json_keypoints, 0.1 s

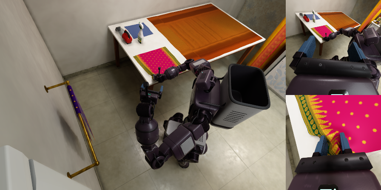R 511 -477 823, 39 -71 -58, -87 -49 0, 37. L 446 234 1486, 0 -99 -14, -100 -1 8, 94. Camera 383 812 2215, 11 -57 -81, -96 -28 7
{"right": {"points": [463.2, -392.3, 893.4, 535.3, -463.7, 823.3, 485.8, -491.2, 823.4]}, "left": {"points": [445.3, 352.7, 1503.4, 388.8, 233.2, 1490.7, 502.4, 234.8, 1481.5]}}

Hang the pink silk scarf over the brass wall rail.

{"right": {"points": [462.7, -393.2, 888.0, 529.8, -466.9, 817.2, 489.1, -489.6, 817.6]}, "left": {"points": [446.0, 351.6, 1504.2, 389.4, 232.1, 1491.3, 503.1, 233.7, 1482.2]}}
